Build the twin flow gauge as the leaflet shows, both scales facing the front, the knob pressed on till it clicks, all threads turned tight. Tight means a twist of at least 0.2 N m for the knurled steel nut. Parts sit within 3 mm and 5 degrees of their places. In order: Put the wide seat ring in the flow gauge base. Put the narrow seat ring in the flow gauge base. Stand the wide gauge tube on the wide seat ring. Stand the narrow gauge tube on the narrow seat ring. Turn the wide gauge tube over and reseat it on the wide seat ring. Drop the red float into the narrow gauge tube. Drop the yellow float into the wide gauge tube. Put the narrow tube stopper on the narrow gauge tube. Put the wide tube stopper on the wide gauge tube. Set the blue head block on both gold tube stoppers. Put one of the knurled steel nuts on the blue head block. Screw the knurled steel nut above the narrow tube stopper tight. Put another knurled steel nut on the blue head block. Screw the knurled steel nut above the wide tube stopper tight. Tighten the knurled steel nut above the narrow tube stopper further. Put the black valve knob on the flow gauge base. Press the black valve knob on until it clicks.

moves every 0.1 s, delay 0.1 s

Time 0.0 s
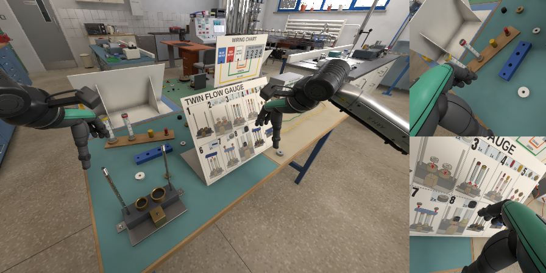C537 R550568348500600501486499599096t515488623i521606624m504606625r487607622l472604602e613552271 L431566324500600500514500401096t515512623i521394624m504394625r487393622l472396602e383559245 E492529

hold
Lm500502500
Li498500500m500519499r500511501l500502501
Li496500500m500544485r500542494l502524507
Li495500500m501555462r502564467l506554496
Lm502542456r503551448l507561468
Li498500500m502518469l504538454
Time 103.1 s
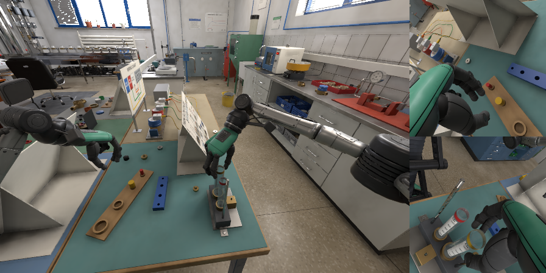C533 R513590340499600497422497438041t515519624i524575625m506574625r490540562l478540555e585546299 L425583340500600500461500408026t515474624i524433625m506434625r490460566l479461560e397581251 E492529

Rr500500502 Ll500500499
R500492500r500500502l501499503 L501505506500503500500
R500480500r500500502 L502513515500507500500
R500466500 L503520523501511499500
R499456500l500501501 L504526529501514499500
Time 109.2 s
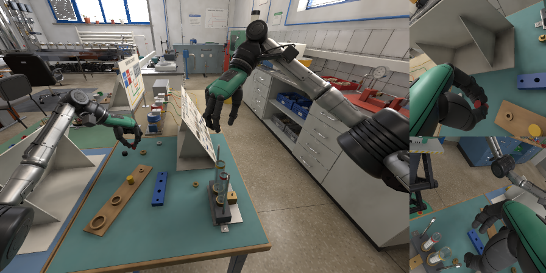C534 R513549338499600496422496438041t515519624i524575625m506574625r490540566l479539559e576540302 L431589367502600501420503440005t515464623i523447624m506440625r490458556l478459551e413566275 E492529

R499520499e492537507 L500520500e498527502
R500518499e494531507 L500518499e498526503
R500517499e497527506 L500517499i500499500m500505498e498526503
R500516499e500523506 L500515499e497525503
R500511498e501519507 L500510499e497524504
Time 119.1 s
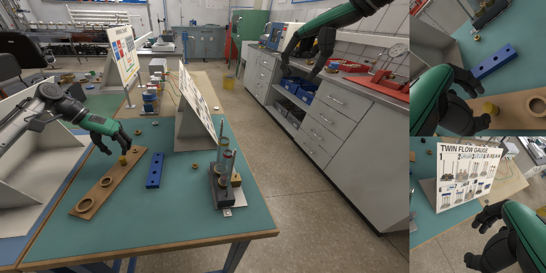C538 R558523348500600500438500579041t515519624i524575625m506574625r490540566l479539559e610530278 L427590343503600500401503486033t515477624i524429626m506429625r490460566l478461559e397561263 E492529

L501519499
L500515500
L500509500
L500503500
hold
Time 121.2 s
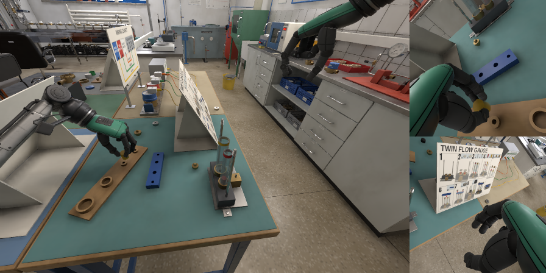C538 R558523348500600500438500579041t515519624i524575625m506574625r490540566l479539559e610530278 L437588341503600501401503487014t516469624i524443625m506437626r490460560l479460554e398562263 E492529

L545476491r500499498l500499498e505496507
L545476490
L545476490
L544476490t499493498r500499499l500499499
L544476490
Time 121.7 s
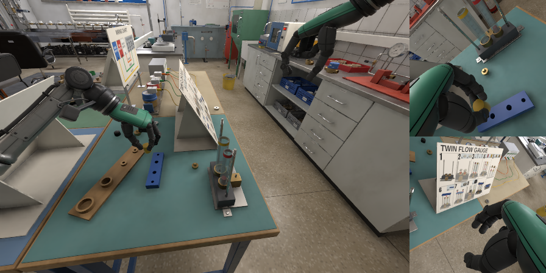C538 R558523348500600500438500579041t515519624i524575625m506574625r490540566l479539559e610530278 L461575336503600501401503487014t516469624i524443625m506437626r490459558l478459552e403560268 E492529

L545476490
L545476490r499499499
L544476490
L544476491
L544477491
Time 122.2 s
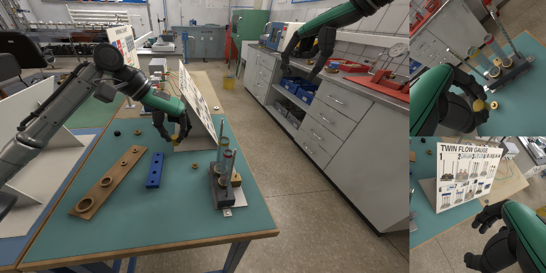C538 R558523348500600500438500579041t515519624i524575625m506574625r490540566l479539559e610530278 L485562331503600501401503487014t515469624i524443625m506438626r490458557l478459551e414556277 E492529

L544477491
L542478492
L539482496
L534487501
L524496503
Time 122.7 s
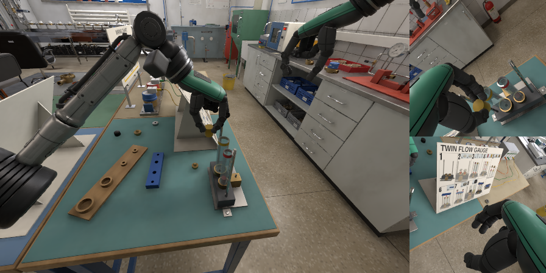C538 R558523348500600500438500579041t515519624i524575625m506574625r490540566l479539559e610530278 L508552328503600501401503487014t515469624i524443625m506438626r490458557l478459551e428549284 E492529

L515505503
L507505502
hold
hold
hold
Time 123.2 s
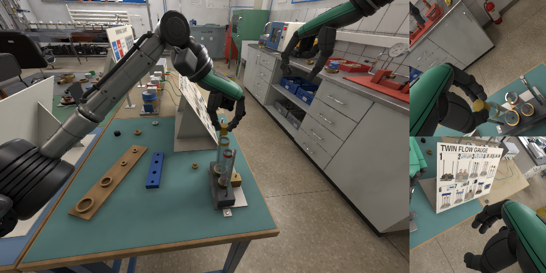C538 R558523348500600500438500579041t515519624i524575625m506574625r490540566l479539559e610530278 L514552329503600501401504487014t515469624i524443625m506438626r490458557l478459551e431548285 E492529

L501501500
L501503500
L502504500499500500500
L502504500
L502505500e499499500
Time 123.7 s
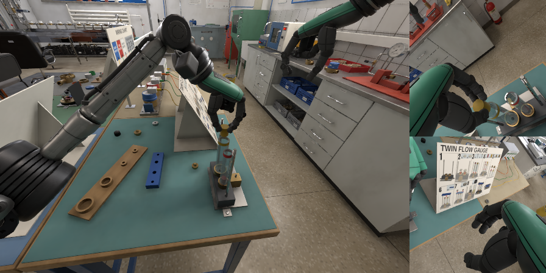C538 R558523348500600500438500579041t515519624i524575625m506574625r490540566l479539559e610530278 L514554329504600500401504486014t515469624i524443625m506438626r490458557l478459551e432549285 E492529

L501505500
L500504500
L500505500
L500505500
L499505500
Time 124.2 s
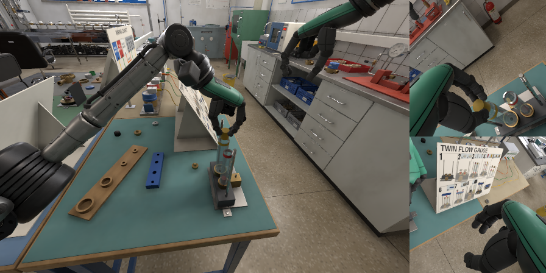C538 R558523348500600500438500579041t515519624i524575625m506574625r490540566l479539559e610530278 L515557329504600500401504487014t515469624i524443625m506438626r490458557l478459551e431550285 E492529

L499505500
L500505500
L500505500
L500505500
L500503499
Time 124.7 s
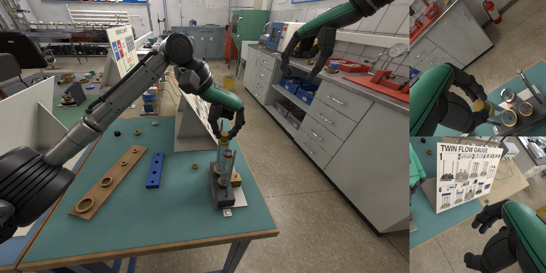C538 R558523348500600500438500579041t515519624i524575625m506574625r490540566l479539559e610530278 L515560329504600500401504486014t515469624i524443625m506438626r490458557l478459551e431552284 E492529

L500501499
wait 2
Lt500496499m500503499
Lt501500500i500501500m500501500
Lt500501500i500499500m500499500
Lt500501500i500498500m500498500
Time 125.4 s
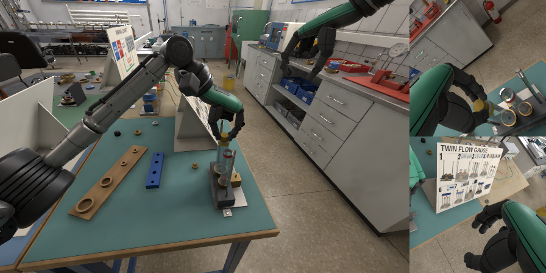C538 R558523348500600500438500579041t515519624i524575625m506574625r490540566l479539559e610530278 L515560329504600500401504487015t516470624i524443625m506437626r490458557l478459551e430552284 E492529

Lt500502500i500497500m500497500
Lt500503500i500496500m500497500
Lt500508500i500488500m500493499r500500502l500501502
Lt500506500i500488500r500502506l501503503
Ll501502505
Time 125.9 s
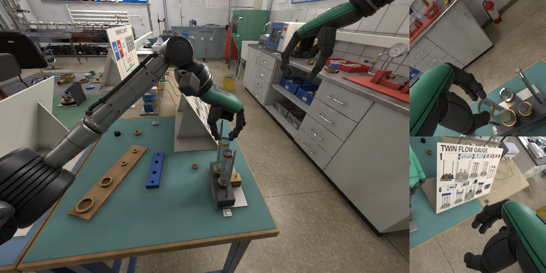C538 R558523348500600500438500579041t515519624i524575625m506574625r490540566l479539559e610530278 L515560329504600500401504487028t515476624i524435625m506431626r490458558l478459552e430552284 E492529

Lr500501503
Lr500500502l500500503
Lr500500502
L499494500l500500502
L499482499r500500502
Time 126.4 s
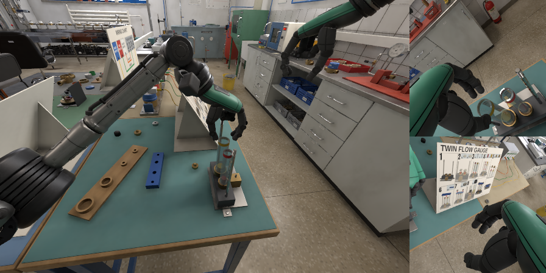C538 R558523348500600500438500579041t515519624i524575625m506574625r490540566l479539559e610530278 L515560329503600500401503487035t515478624i524428625m506428625r490460564l478461557e431552284 E492529

L490476498500499500500r500500502l501500502
L474478496500497500500
L461490496500495500500
L456506498500494500500
L463525504500494500500
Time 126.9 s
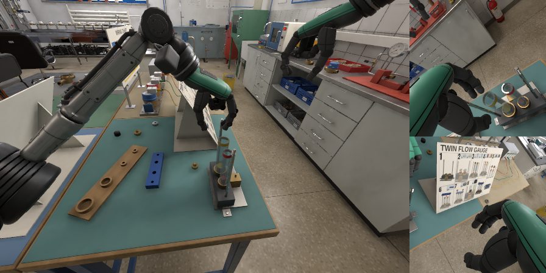C538 R558523348500600500438500579041t515519624i524575625m506574625r490540566l479539559e610530278 L502552328504600501402504481035t515478624i524428625m506428625r490460566l479461560e420551281 E492529

L478539511500494500500
L491547515499494501500
L497550516499494501500
L498550517500494500500e497517491
L497549516501494500500
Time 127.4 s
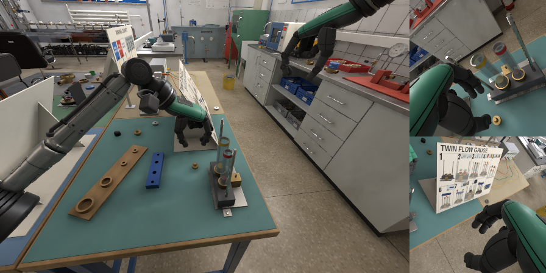C538 R558524348500600500438500579041t515519624i524575625m506574625r490540566l479539559e610530278 L494575334503600500405503470035t515478624i524428625m506428625r490460566l479461560e415563275 E492529

L497544515501495500500
L498540513500496500500
L499533510500497500500
L499527506501498500500
L500518502501498500500
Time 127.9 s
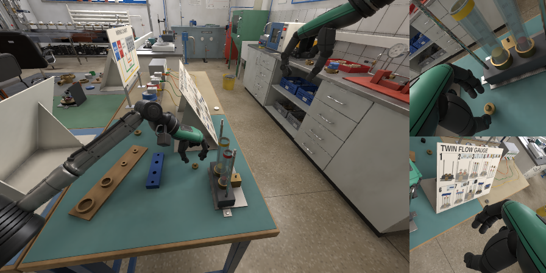C538 R558524348500600500438500579041t515519624i524575625m506574625r490540566l479539559e610530278 L493597341503600501407503463035t515478624i524428625m506428625r490460566l479461560e416570272 E492529

hold
L500501500
hold
hold
L500500500
L500502499
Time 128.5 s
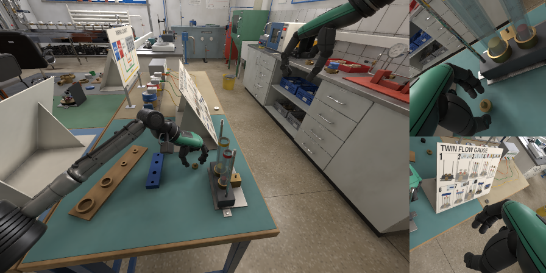C538 R558524348500600500438500579041t515519624i524575625m506574625r490540566l479539559e610530278 L493600342503600501408503462035t515478624i524428625m506428625r490460566l479461560e416571272 E492529

L500504499
L500505499500501500500
L500505499
L501505499
L500504500
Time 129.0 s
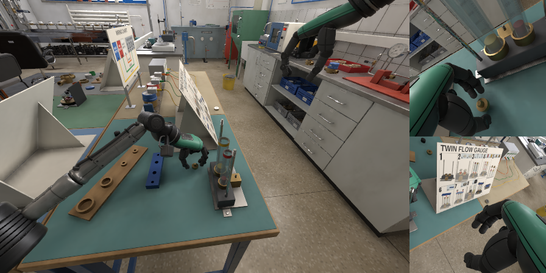C538 R558524348500600500438500579041t515519624i524575625m506574625r490540566l479539559e610530278 L493603342503600501407503463035t515478624i524428625m506428625r490460566l479461560e417572271 E492529

L500504500
L500505499
L500505499
L500505500
L500505500
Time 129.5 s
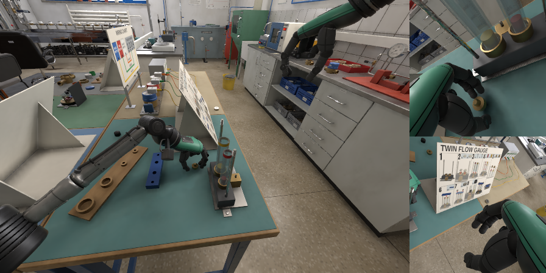C538 R558524348500600500438500579041t515519624i524575625m506574625r490540566l479539559e610530278 L493605342503600501407503463035t515478624i524428625m506428625r490460566l479461560e417573270 E492529

L500505500
L500500500
hold
hold
hold
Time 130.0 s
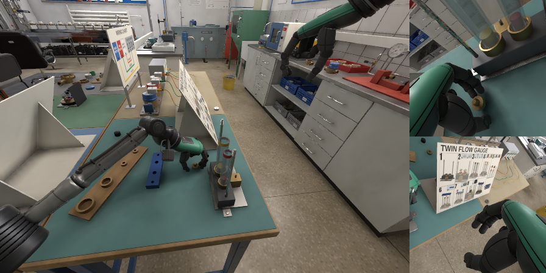C538 R558524348500600500438500579041t515519624i524575625m506574625r490540566l479539559e610530278 L493606342503600501407503463035t515479624i524428625m506428625r490460566l479461560e417573270 E492529

Lt499499500
hold
L500499500t500497500i500502500m500503500
L500497500t500491500i500508500m500509500
L500496500t500488500i500511500m500512500
Lt500489500i500511500m500510500
Lt500498499i500499500m500500499
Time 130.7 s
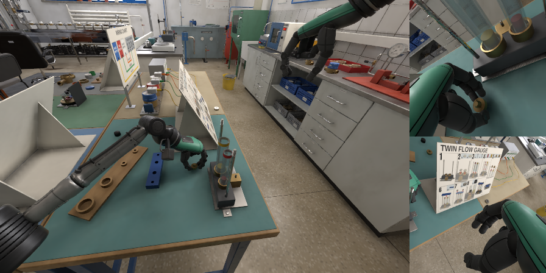C538 R558524348500600500438500579041t515519624i524575625m506574625r490540566l479539559e610530278 L493605342503600501407503463018t515470625i524439625m506436626r490460566l479461560e417572270 E492529

Lt500495497i499498499m500502497r500500498l500500498
Lt501491496i499499499m500504497r500500497
Ll501500497
Lt500492498i500503499m500507498r500500497l501499497
Li500504499r500500497
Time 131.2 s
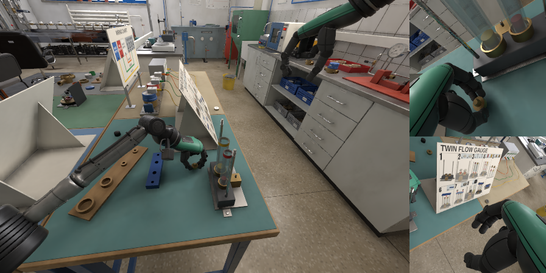C538 R558524348500600500438500579041t515519624i524575625m506574625r490540566l479539559e610530278 L493605342503600501407503463018t516468623i523437625m506435625r490460563l479461556e417573270 E492529

L500496499t499495499i500503499m500506498l500500498
L499487498t499496499i500501500m499505498r500500497l500500498
L497476496t499495499l500500498
L494466490r500499497l500499498
L491458485l500499498
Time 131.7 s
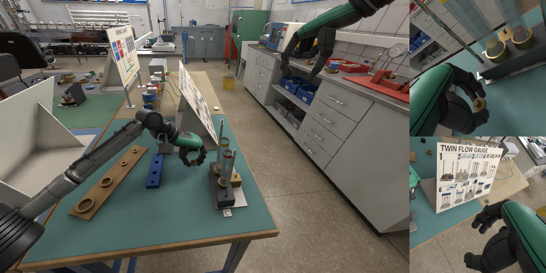C538 R558524348500600500438500579041t515519624i524575625m506574625r490540566l479539559e610530278 L492596339503600501407504463018t515470624i524438624m506436625r490460559l479460553e414570271 E492529

L489452483
L489450481t500492498m500505498r500499499l500499499
L491450480t500491498i499502500m500506498r500499499l500499499
L498453479
L511456478t500491498i499503499m500507498r500499499
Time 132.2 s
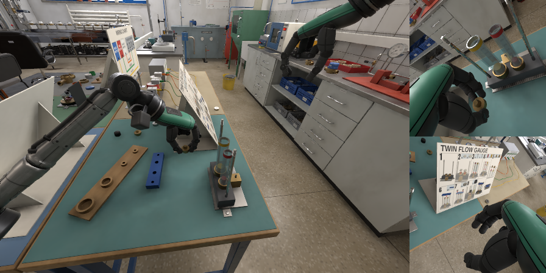C538 R558524348500600500438500579041t515519624i524575625m506574625r490540566l479539559e610530278 L487570329503600502407504462017t516469624i523438625m506436625r490458557l478459551e409562272 E492529

L526461479
L539471481i500503499
L545481483t499494499i500501500m500505498
L543487486
L537491488
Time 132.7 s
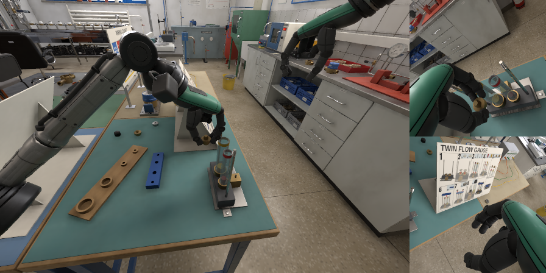C538 R558524348500600500438500579041t515519624i524575625m506574625r490540566l479539559e610530278 L506556320503600501407503462018t515469624i523438625m506436625r490457556l478458551e420555280 E492529

L527500492
L517506495500500500500
L508505498e502499501
L502501499
hold
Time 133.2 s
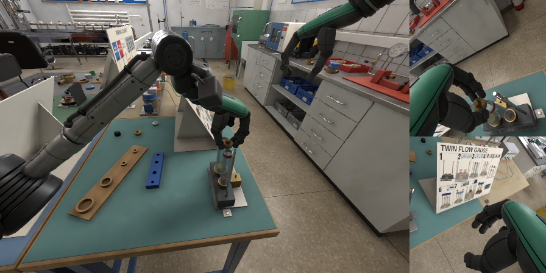C538 R558524348500600500438500579041t515519624i524575625m506574625r490540566l479539559e610530278 L515557317503600501407503462018t515469624i523438625m506436625r490457556l478458551e425554282 E492529

hold
L500500500
L501502500
L501504500
L502505500
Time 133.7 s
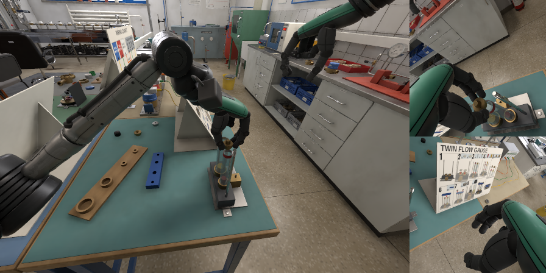C538 R558524348500600500438500579041t515519624i524575625m506574625r490540566l479539559e610530278 L515558317503600501407503462018t515469624i523438625m506436625r490457556l478458551e425554282 E492529

L502505500
L501505500
L500506499
L500506499
L500505500
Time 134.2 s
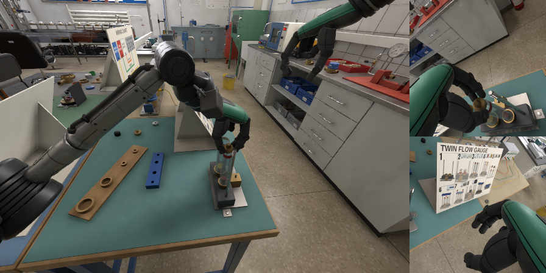C538 R558524348500600500438500579041t515519624i524575625m506574625r490540566l479539559e610530278 L516561317503600501407503462018t515469624i523438625m506436625r490457556l478458551e425556282 E492529

L500505500
L500505500
L500505500
L500506500
L500498500t500492497i500502499
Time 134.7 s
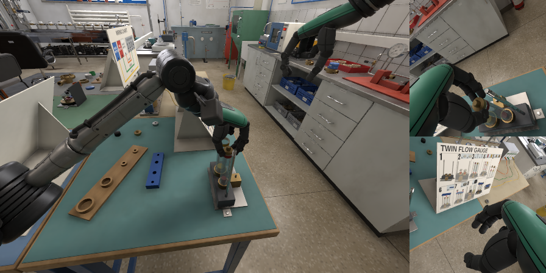C538 R558524348500600500438500579041t515519624i524575625m506574625r490540566l479539559e610530278 L516563318503600501407504462017t515469624i523438625m506436625r490457556l478458551e424557281 E492529

hold
L500498500
Lm501506498
hold
hold
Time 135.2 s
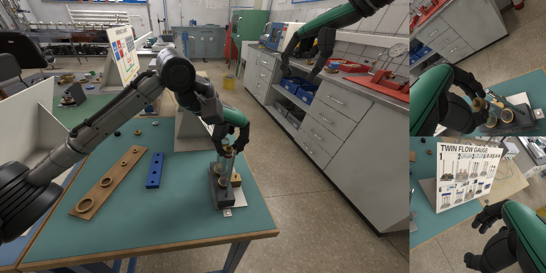C538 R558524348500600500438500579041t515519624i524575625m506574625r490540566l479539559e610530278 L516563317503600501407503462017t515469624i524438624m507436625r490457556l478458551e424557281 E492529

Lt500495499m500503499
Lt500499500i500501500m499501500
Lt500501500i500499500m499499500
Lt500501500i500498500m500498500
Lt500502500i500497500m500498500
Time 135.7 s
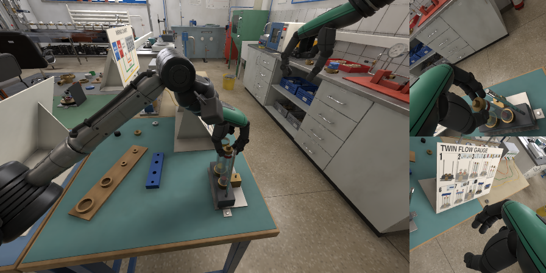C538 R558524348500600500438500579041t515519624i524575625m506574625r490540566l479539559e610530278 L516563317503600501407503462020t515471624i524437624m506434626r490457556l478458551e424557281 E492529

Lt500502500i500497500m500497500
Lt500507500i500492501m500493500r500501502l500501501
Lt500510500i500490501m500491500r500503503l501503503
Li500491501r500502506l501502505
Lr500501504
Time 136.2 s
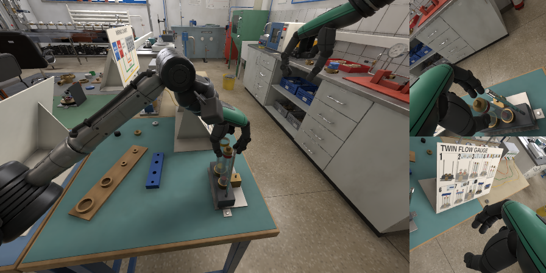C538 R558524348500600500438500579041t515519624i524575625m506574625r490540566l479539559e610530278 L516563317503600501407503462039t515480624i524427625m506425626r490460560l479461554e424557281 E492529

Lr500500503l500500502
Lr500500502l500500502
L499495500r500500502
L499484500r500500502
L494476503501499500500r500500502l500500502
L481477511501497500500r500500502
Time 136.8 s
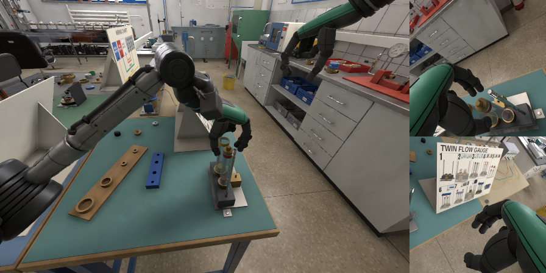C538 R558524348500600500438500579041t515519624i524575625m506574625r490540566l479539559e610530278 L515558318503600501407503462043t515482624i524425626m506424626r490460564l478461557e425554282 E492529

L468487518502495501500
L459501524502494502500
L456511526502493502500l501500501
L455515527503493502500
L455515527503494502500
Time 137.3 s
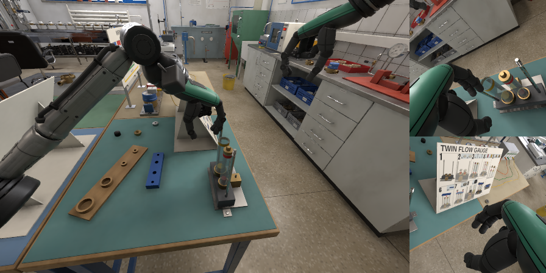C538 R558524348500600500438500579041t515519624i524575625m506574625r490540566l479539559e610530278 L496557329500600505412503453043t515482624i524425626m506424626r490460566l479461559e414554278 E492529

L456515526503494502500
L456516527503493502500
L456516527503493502500
L457517528502493503500
L459517529503493503500
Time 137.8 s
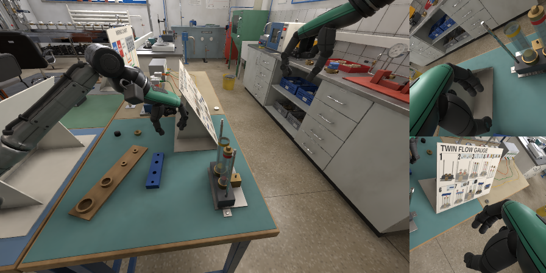C538 R558524348500600500438500579041t515519624i524575625m506574625r490540566l479539559e610530278 L472566344496599510418502443043t515482624i524425626m506424626r490460566l479461560e404557271 E492529

L460519531503493502500
L461521532503493502500
L463522533503493502500
L466523534503494502500
L468524535503494502500e505498504
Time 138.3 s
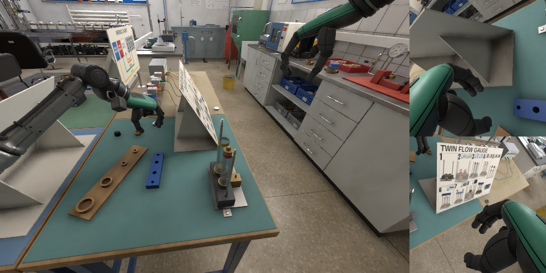C538 R558524348500600500438500579041t515519624i524575625m506574625r490540566l479539559e610530278 L451577362491599513426502433043t515482624i524425626m506424626r490460566l479461560e404558270 E492529

L467524535504493503500
L468524535504493503500
L469524535504493502500
L471522534503494502500
L474520530503494502500
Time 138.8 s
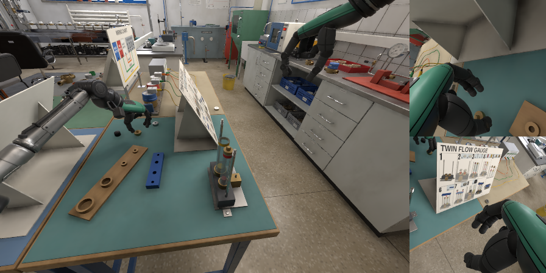C538 R558524348500600500438500579041t515519624i524575625m506574625r490540566l479539559e610530278 L433590381485597516434503424043t515482624i524425626m506424626r490460566l479461560e411556276 E492529

L479518524503495502500
L486518516
L493514510502499501500
L498508504
hold
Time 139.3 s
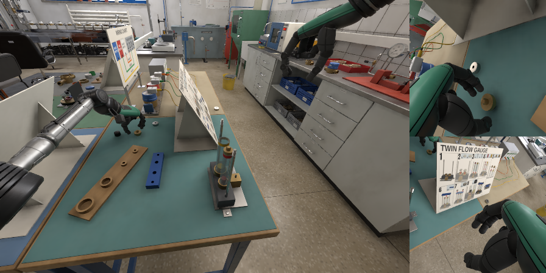C538 R558524348500600500438500579041t515519624i524575625m506574625r490540566l479539559e610530278 L424600390482597518439503421043t515482624i524425626m506424626r490460566l479461560e420552281 E492529

hold
hold
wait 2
L501501501
L503502501
L503503501
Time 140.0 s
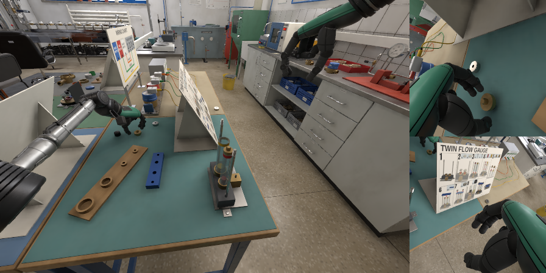C538 R558524348500600500438500579041t515519624i524575625m506574625r490540566l479539559e610530278 L424600391482597519439504421043t515482624i524425626m506424626r490460566l479461560e420552281 E492529

L503504500
L502504500500499500500
L501505500
L501505500
L501505500
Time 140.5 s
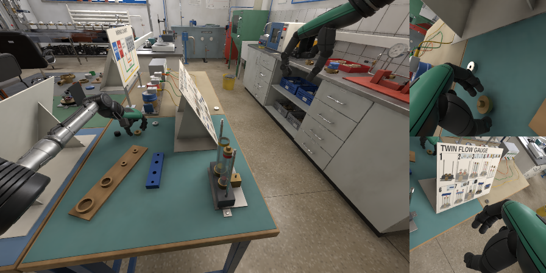C538 R558524348500600500438500579041t515519624i524575625m506574625r490540566l479539559e610530278 L425603391481597518439503421043t515482624i524425626m506424626r490460566l479461560e422553281 E492529

L500505500
L500505500
L500505500
L500505499
L500505499
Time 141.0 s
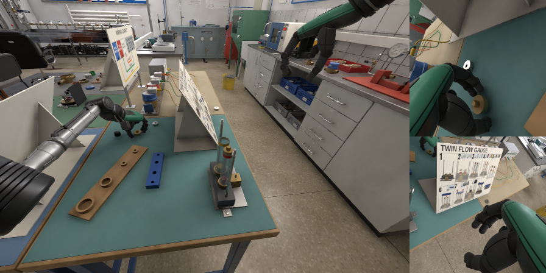C538 R558524348500600500438500579041t515519624i524575625m506574625r490540566l479539559e610530278 L425606391482597518439504421043t515482624i524425626m506424626r490460566l479461560e422554282 E492529

L500499500i500499500
L500499500
hold
hold
hold
